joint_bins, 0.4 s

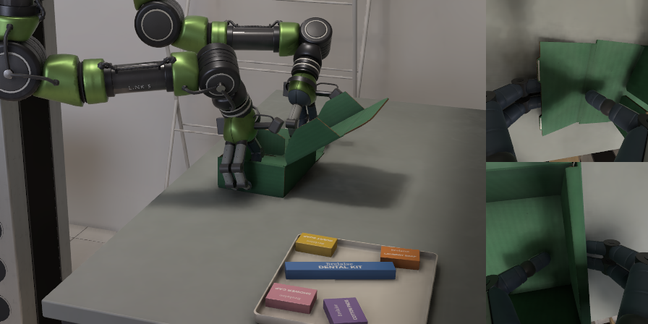R joints -19 -13 107 26 -71 111, 408 -84 8, 16 -14 -98, -17 -98 11, 40, tips 0 -29 130, 12 28 131, -12 28 131. L joints 12 3 88 48 -104 76, 459 196 4, 0 -16 -99, -14 -98 16, 45, tips 0 32 129, 12 -30 131, -12 -30 130. Torso joints 718. Base. Camera 701 -1410 558, -21 91 -35, 97 23 2

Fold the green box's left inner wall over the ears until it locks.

128 128 128 128 128 128 104 128 129 128 128 128 128 128 128 128 122 123 150 134 123 143 92 128 128 128 128 128 128 128 128 128 128 128 128 128
